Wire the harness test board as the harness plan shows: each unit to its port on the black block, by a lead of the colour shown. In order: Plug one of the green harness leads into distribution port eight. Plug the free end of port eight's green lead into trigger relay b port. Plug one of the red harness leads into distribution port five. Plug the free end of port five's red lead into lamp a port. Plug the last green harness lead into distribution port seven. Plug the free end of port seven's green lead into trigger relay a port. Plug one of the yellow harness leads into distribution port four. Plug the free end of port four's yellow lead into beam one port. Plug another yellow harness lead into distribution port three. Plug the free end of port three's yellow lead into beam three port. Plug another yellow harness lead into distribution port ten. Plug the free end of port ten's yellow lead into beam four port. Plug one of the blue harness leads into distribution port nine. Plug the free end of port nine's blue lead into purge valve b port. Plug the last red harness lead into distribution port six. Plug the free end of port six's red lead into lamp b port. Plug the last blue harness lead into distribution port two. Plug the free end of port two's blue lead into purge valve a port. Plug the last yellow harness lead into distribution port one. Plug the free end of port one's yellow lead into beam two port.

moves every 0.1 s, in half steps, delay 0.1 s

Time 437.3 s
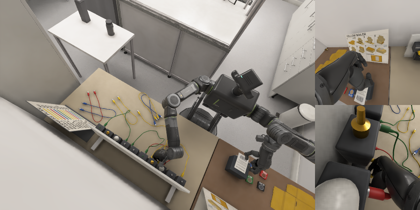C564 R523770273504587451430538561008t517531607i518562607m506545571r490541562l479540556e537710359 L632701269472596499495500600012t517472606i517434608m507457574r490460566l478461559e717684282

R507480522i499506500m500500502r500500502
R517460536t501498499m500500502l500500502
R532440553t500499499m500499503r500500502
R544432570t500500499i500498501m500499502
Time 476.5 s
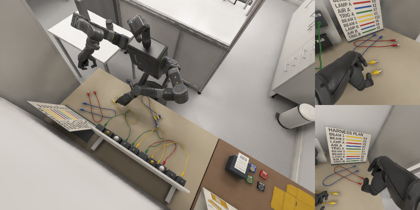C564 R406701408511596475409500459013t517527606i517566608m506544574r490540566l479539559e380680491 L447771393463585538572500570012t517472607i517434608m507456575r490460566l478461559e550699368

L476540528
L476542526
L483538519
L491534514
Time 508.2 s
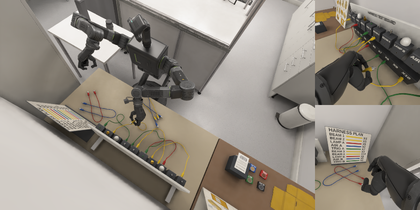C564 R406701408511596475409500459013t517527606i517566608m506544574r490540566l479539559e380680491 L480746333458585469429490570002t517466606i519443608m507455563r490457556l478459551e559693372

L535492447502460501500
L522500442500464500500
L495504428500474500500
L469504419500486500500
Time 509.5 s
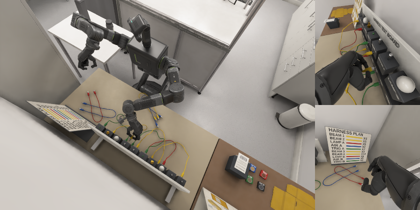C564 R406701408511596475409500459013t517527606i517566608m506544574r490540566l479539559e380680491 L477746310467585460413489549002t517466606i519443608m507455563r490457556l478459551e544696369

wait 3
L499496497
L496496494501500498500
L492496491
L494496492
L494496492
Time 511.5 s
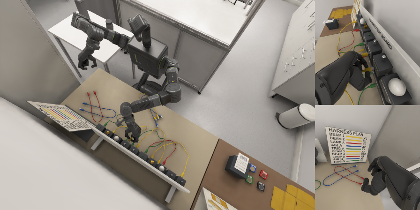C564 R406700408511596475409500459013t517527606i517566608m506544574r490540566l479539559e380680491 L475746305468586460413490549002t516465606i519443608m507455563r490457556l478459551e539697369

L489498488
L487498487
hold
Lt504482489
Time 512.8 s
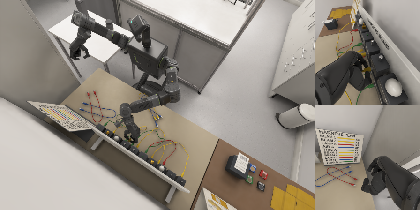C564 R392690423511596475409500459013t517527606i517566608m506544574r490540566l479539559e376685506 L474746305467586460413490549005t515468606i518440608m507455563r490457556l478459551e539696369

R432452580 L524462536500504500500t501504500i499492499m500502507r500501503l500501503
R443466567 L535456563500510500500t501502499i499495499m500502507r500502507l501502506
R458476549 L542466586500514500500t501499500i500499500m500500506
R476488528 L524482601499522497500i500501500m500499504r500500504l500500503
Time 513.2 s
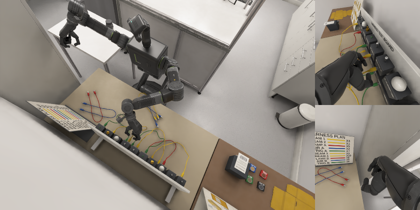C564 R379682437511596475409500459013t517527606i517566608m506544574r490540566l479539559e375688515 L478740313466586461415490552013t516473606i517432607m507457570r490459561l479460555e549692371

R492492512 L496498609499528497500t501500500r500500502l500500502
L467512609499534497500i500501500m499500502r500500502l500500502
L449516605498536499500
L435518596498538499500m500500501
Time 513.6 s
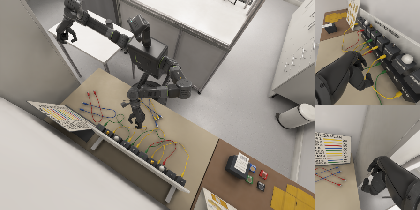C564 R377680439511596475409500459013t517527606i517566608m506544574r490540566l479539559e375688515 L476740333460585466426492567012t517472606i517433608m506457574r490459565l478461559e554690372

L426518591499538497500r500501501e458490500
L420518585499536497500e442490501
R502498501500498500500 L412516578498536499500e434492503
L406516571497536501500e432498502
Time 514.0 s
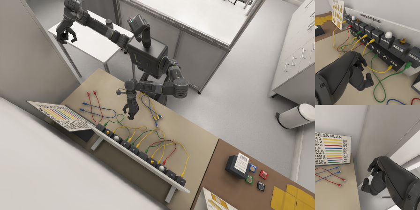C564 R377681439511596475409500459013t517527606i517566608m506544574r490540566l479539559e375689515 L462743350454586475444494583013t517472606i517434608m506457574r490460566l478461559e544688372

L404514564497536501500
L403514562498534499500
L403514562498534499500
L401514559497534501500
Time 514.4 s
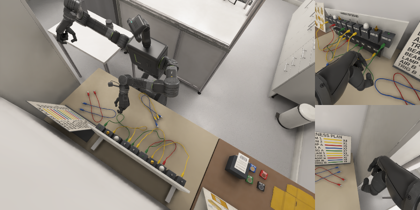C564 R376681439511596475409500459013t517527606i517566608m506544574r490540566l479539559e375689515 L442746363450585485465496593013t517472606i517434608m506457574r490460566l478461559e529689373

L402516557497536501500
L398518550497536501500e427516515
L394522544497536501500e426520517
L393526533497536501500
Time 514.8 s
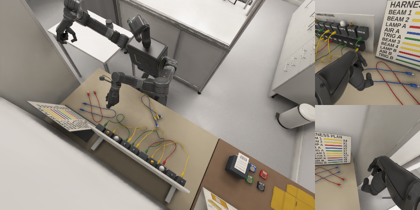C564 R376681439511596475409500459013t517527606i517566608m506544574r490540566l479539559e375688515 L423750374448585496487497599013t517472606i517434608m506457574r490460566l478461559e515692376

L393530527497536501500
L392538520497536503500
L393544516497534503500
L403552511497530503500
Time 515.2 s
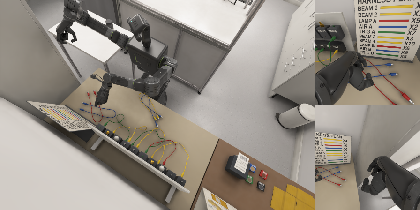C564 R376681439511596475409500459013t517527606i517566608m506544574r490540566l479539559e375688515 L401757379448585507511499599013t517472606i517434608m506457574r490460566l478461559e502700379

L416558511499524502500e442578516
L440556509499516502500e457586508
L461548508499508502500e471580505
L482528502e486552504
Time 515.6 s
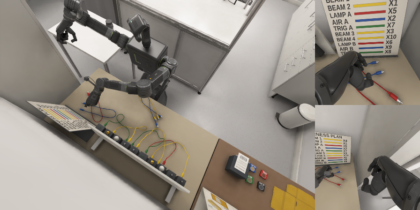C564 R376681439511596475409500459013t517527606i517566608m506544574r490540566l479539559e375688515 L386768381450585514525499597013t517472606i517434608m506457574r490460566l478461559e493714382

L495514502e496534501
L503502499499500502500
hold
hold
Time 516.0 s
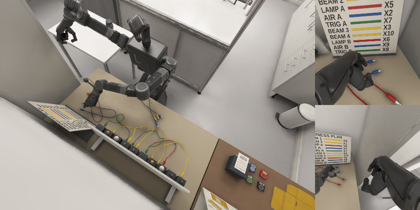C564 R377681439511596475409500458013t517527606i517566608m506544574r490540566l479539559e375688515 L385771382449585514526500597013t517472606i517434608m506457574r490460566l478461559e493719381

hold
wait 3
R506496500 L504496499
hold
hold
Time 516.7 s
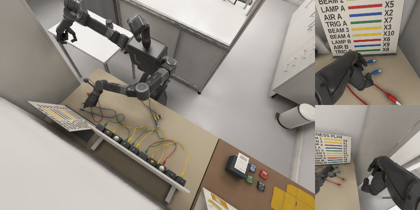C564 R377681439511596475409500459013t517527606i517566608m506544574r490540566l479539559e375688515 L385771382449585514526500597013t517472606i517434608m506457574r490460566l478461559e493719381

hold
hold
L490512505e487524508
L478526507e478546516
L470540509e471562524
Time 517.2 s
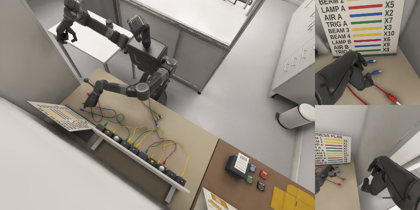C564 R377680439511596475409500459013t517527606i517566608m506544574r490540566l479539559e375688515 L384772382449585514526500597013t517472606i517434608m506457574r490460566l478461559e491722382

L470540509e472562526
L477540507e477560524
L485534506e485552518
L496520501e494534511
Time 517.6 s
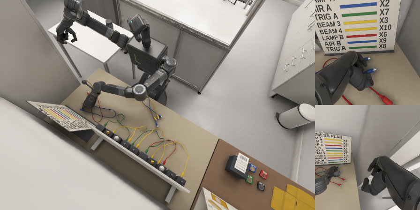C564 R377681439511596475409500459013t517527606i517566608m506544574r490540566l479539559e375688515 L378780383449585514526500597013t517472606i517434608m506457574r490460566l478461559e487733386

hold
Ll501500501
hold
Ll500501501
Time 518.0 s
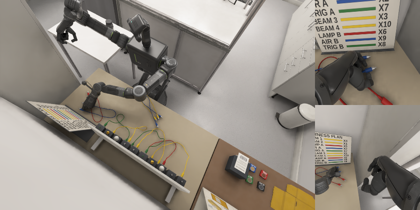C564 R377680439511596475409500458013t517527606i517566608m506544574r490540566l479539559e375688515 L377782383449585514526500597013t517472606i517434608m506457574r490460566l479461559e487735387

Lr500499500
hold
hold
Lt500495500i500505500
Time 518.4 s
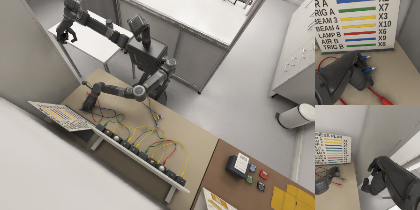C564 R377680439511596475409500459013t517527606i517566608m506544574r490540566l479539559e375688515 L377782383449585513526500597013t517472606i517434608m506457574r490460566l479462560e487735387

hold
Li500505500l500499500
Li500505500
Lt500499500i500505500
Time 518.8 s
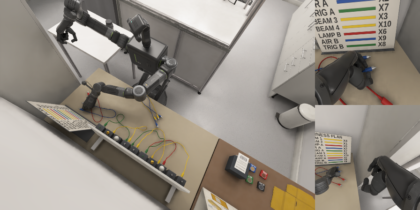C564 R377680439511596475409500459013t517527606i517566608m506544574r490540566l479539559e375688515 L377782383449585513526500597005t517468606i518439608m507457574r490459566l479461560e487735387

Lt500498500i500505500
Lt500501500i500501500
Lt501492496i502509495m500500498r500500498l500500498
Lt502484491i503515490m500500497r500500497
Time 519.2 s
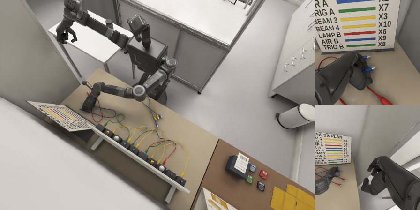C564 R377680439511596475409500459013t517527606i517566608m506544574r490540566l479539559e375688515 L377782383449585513526500597004t517468606i518442608m507457574r490459566l479461560e487735387

Lt503480489i504518488m500500497l501500497
L501494503m500500497r500500497
L503486503i503519488m500500497r500500497l501499497
L503476503t502481489m500500497
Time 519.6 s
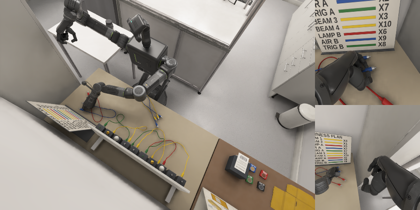C564 R377680439511596475409500458013t517527606i517566608m506544574r490540566l479539559e375688515 L377781383449585514526500597001t517466606i519443608m507457570r490459562l479461557e487734387

L504466501i504519487m500500497r500500497l500500498
L503462499t503480488m500500497l500500498
L502462501m500500497r500499497l500500498
L502472501
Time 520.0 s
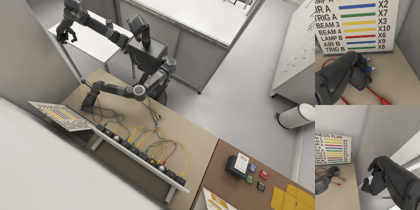C564 R377680439511596475409500459013t517527606i517566608m506544574r490540566l479539559e375688515 L377776383449585514526500597001t517466606i519443608m507456566r490459559l479460554e487731386

L502482501m500499497r499499498l500499498
hold
hold
Lm500499499r500499499l500499499
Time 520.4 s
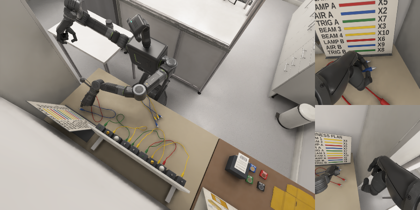C564 R377680439511596475409500459013t517527606i517566608m506544574r490540566l479539559e375688515 L377773383449585514526500597002t517466606i519443608m507455563r490458556l478458551e487730386

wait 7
L506470508499502504500
L509438516495504509500
L511404523493504514500
L512388527490504516500
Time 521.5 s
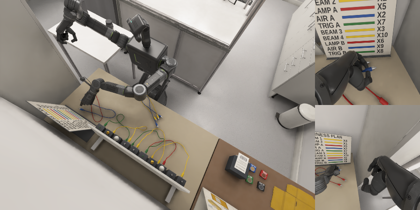C564 R377680439511596475409500459013t517527606i517566608m506544574r490540566l479539559e375688515 L378766385446583513527503596002t517466606i519443608m507455562r490458556l478458551e489726384

L513378530492504518500
L512374532492506518500e517428493
L513376530492506518500e518422498
L513376530490506518500e514426503
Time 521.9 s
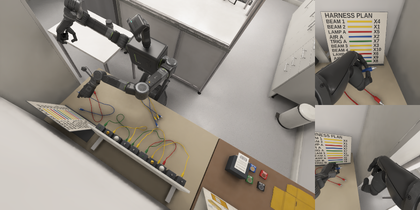C564 R377680439511596475409500458013t517527606i517566608m506544574r490540566l479539559e375688515 L379744390437577510529512595002t517466606i519443608m507455562r490458556l478458551e492713382

L514376528490504518500e516424508
L514374526492504518500e518424510
L511372525491506520500e520418515
L512376521493506519500e521424518
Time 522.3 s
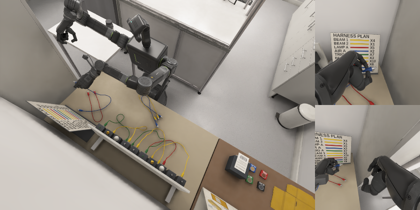C564 R377680439511596475409500459013t517527606i517566608m506544574r490540566l479539559e375688515 L381720395429570507530521593002t517466606i519443608m507455562r490458556l478458551e496699384

L509372516493506519500e522424522
L509374510493504519500e523426527
L506372506493504521500e520434528
L507370504493504521500e517450523
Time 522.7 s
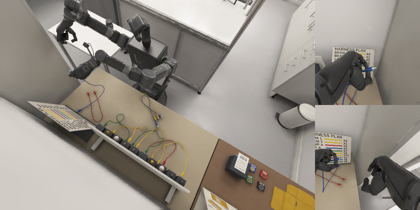C564 R377681439511596475409500459013t517527606i517566608m506544574r490540566l479539559e375688515 L382696398421561507530529591002t517466606i519443608m507455562r490458556l478458551e501684389

L508372507495506520500
L507374504495506520500e512458525
L507380504493504519500e514452532
L507386504493504519500e509454535
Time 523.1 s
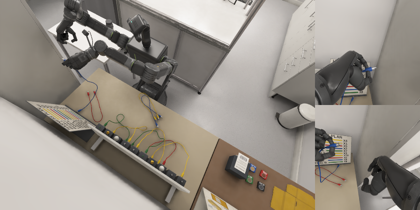C564 R377680439511596475409500458013t517527606i517566608m506544574r490540566l479539559e375688515 L382672399414551508529536589002t517466606i519443608m507455562r490458556l478458551e504676393

L506396506495504515500e508460537
L505402504497504516500e505464535
L505404504495502515500
L508408503495502515500
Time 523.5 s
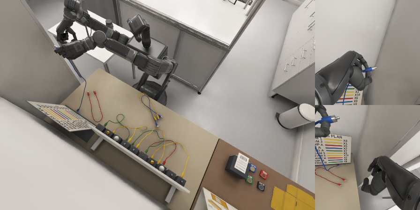C564 R377680439511596475409500459013t517527606i517566608m506544574r490540566l479539559e375688515 L382652400410542508527542587002t517466606i519443608m507455562r490458556l478458551e505669399

L508410503495502513500
L508418503498504512500
L514438503506506506500e497488520
L523460501513510500500e506490508
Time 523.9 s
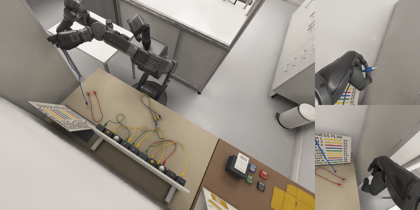C564 R377680439511596475409500459013t517527606i517566608m506544574r490540566l479539559e375688515 L383636400407535509525546585002t517466606i519443608m507455562r490458556l478458551e504667404

L529476502517510493500
L530482500520512492500
L530486500520510492500
L528492499520510492500
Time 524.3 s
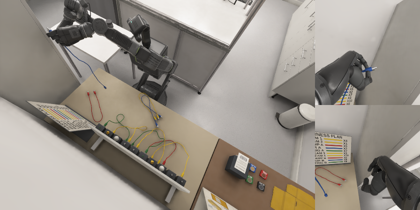C564 R377680439511596475409500458013t517527606i517566608m506544574r490540566l479539559e375688515 L387632401409536520533535588002t517466606i519443608m507455562r490458556l478458551e506666403

L527494501518512491500
L529496502518512491500
L529500502518512491500
L529502502520510492500
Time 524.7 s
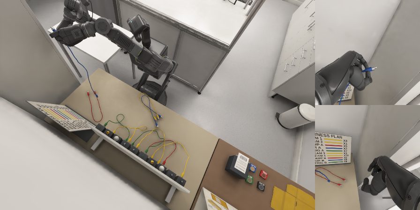C564 R377680439511596475409500459013t517527606i517566608m506544574r490540566l479539559e375688515 L392631401413538530541522589002t517466606i519443608m507455562r490458556l478458551e508667401

L527506501520512490500
L527508501520512490500
L528512499520512492500
L530516498518510491500
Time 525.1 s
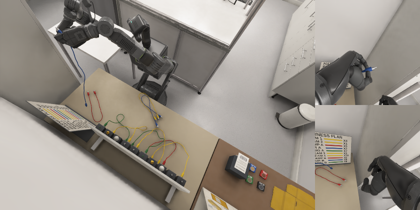C564 R377680439511596475409500459013t517527606i517566608m506544574r490540566l479539559e375688515 L397633402418539542548507587002t517465606i519443608m507455562r490458556l478458551e509668397

L537530485511500491500
L545544473505490491500
L551554463501482492500
L554556461499482491500
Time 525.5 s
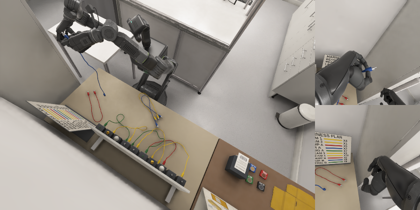C564 R377680439511596475409500458013t517527606i517566608m506544574r490540566l479539559e375688515 L403640398419540543547499588002t517465606i519443608m507455562r490458556l478458551e518671390

L554558461499482491500
L554560461499482491500
L552560461499480491500
L554560459499478489500
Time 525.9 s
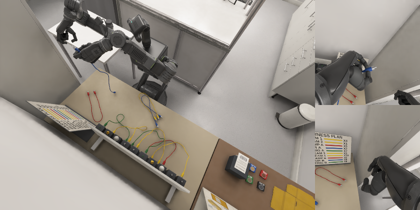C564 R377680439511596475409500458013t517527606i517566608m506544574r490540566l479539559e375688515 L413651390416544533535497593002t517465606i519443608m507455562r490458556l478458551e529673384

L554562461499478489500
L555564462501476490500
L558572461502474488500
L561576458503470486500
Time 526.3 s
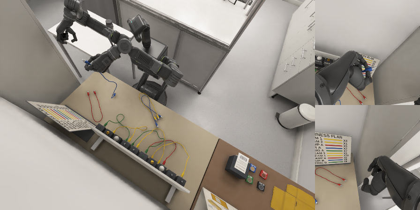C564 R377680439511596475409500458013t517527606i517566608m506544574r490540566l479539559e375688515 L423664382415549520520495598002t517465606i519443608m507455562r490458556l478458551e539675381

L563582458503468484500e546504495
L565584459503466484500
L566588457505464485500
L564588456506462483500
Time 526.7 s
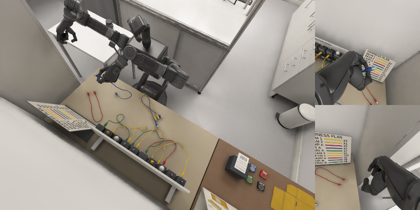C564 R377680439511596475409500458013t517527606i517566608m506544574r490540566l479539559e375688515 L434680373418557504499492600002t517465606i519443608m507455562r490458556l478458551e547676380

L561590453508462484500
L559588452508462484500
L557588452509462486500
L557588452511462487500e509512492
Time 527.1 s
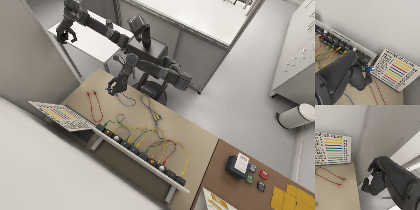C564 R377681439511596475409500459013t517527606i517566608m506544574r490540566l479539559e375688515 L446698364425565487473488596002t517465606i519443608m507455562r490458556l478458551e551679378

L557590452511460487500
L554588453513460487500
L550590458513460487500
L549592462513462487500
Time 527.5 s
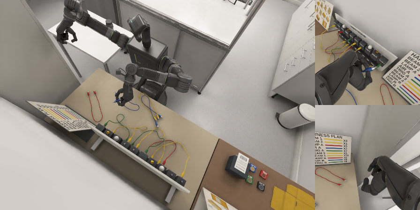C564 R377680439511596475409500459013t517527606i517566608m506544574r490540566l479539559e375688515 L456715354435572474449484584002t517465606i519443608m507455562r490458556l478458551e551683376

L546596469515462488500
L545598473514462490500
L540602476515462493500e479532482
L534606474513464492500e477536481
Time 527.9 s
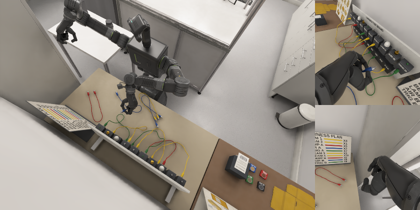C564 R377680439511596475409500459013t517527606i517566608m506544574r490540566l479539559e375688515 L465734348448579466428482567002t517465606i519443608m507455562r490458556l478458551e548689372

L522608467513468494500e473540480
L506608458510476495500
L485600446505486498500
L469590436503492499500
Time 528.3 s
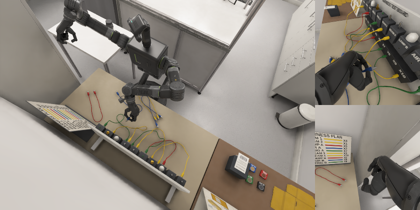C564 R377680439511596475409500458013t517527606i517566608m506544574r490540566l479539559e375688515 L468755341458583464416480551002t517465606i519443608m507455562r490458556l478458551e542698368

L459574429
L454556425
L461532436499500502500
L471514450
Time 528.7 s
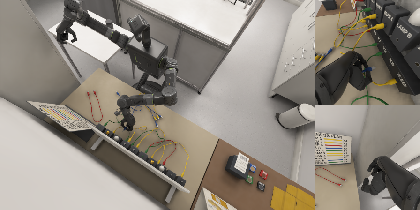C564 R377680439511596475409500459013t517527606i517566608m506544574r490540566l479539559e375688515 L460769327460584464415480548002t517465606i519443608m507455562r490458556l478458551e532706367

L484500471
L494496487
hold
hold
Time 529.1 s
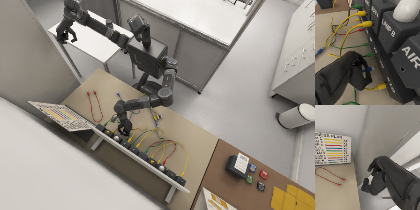C564 R377680439511596475409500459013t517527606i517566608m506544574r490540566l479539559e375688515 L457770322459584464415480548002t517465606i519443608m507455562r490458556l478458551e529708367

hold
L499498496503500499500
L497498490508500496500
L496498488510502497500
